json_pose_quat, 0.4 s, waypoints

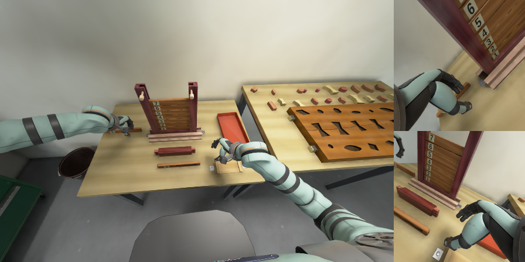R 400 -124 837, 1 39 -92, 100 -3 0, 49, tips 13 8 104, 18 70 106, 3 70 106. L 545 256 848, -4 0 -100, -100 7 4, 30, tips 13 -18 105, 18 -60 105, 4 -60 105. Base. Camera 146 -8 1345, 60 -8 -80, -11 -99 2
{"right": {"position": [0.400, -0.124, 0.837], "rotation": [0.137, -0.702, -0.684, -0.143], "gripper": 0.049, "thumb": [0.013, 0.008, 0.104], "index": [0.018, 0.070, 0.106], "middle": [0.003, 0.070, 0.106]}, "left": {"position": [0.545, 0.256, 0.848], "rotation": [0.016, 0.681, -0.732, -0.013], "gripper": 0.030, "thumb": [0.013, -0.018, 0.105], "index": [0.018, -0.060, 0.105], "middle": [0.004, -0.060, 0.105]}, "base": [0.000, 0.000, 0.000]}

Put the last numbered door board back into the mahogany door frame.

{"left": {"position": [0.642, 0.353, 0.773], "rotation": [0.012, 0.682, -0.732, -0.012], "middle": [0.004, -0.061, 0.105]}}
